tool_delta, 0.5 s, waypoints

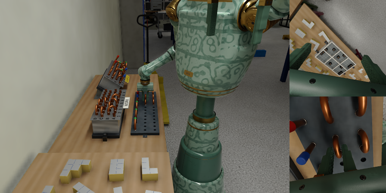R -7 693 1402, 0 100 0, 100 0 -2, 19. L 194 90 507, 0 100 0, 54 0 -84, 110. Base. Camera 727, -1 43 90, 100 2 0

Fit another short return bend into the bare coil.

R500500502500500500481 L500500500
